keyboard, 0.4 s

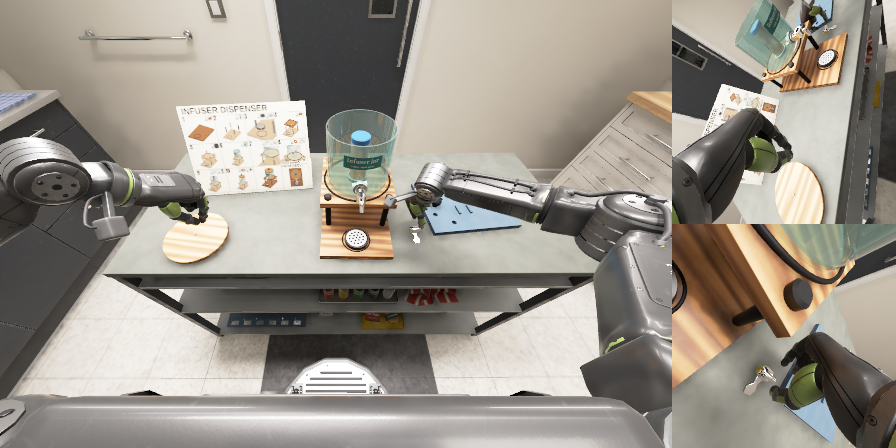R 257 546 449, 34 92 -20, -14 26 96, 21, tips 15 21 125, 15 72 126, 6 43 74, -10 40 66, -21 39 60. L -297 373 308, -13 98 12, -71 -1 -70, 0, tips 15 -42 124, 17 -54 126, 6 -44 68, -10 -41 60, -22 -40 55. Base. Head 0 52. Camera 604, 0 78 62, 100 0 0

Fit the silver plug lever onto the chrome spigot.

R> a1 f13 s2 x1
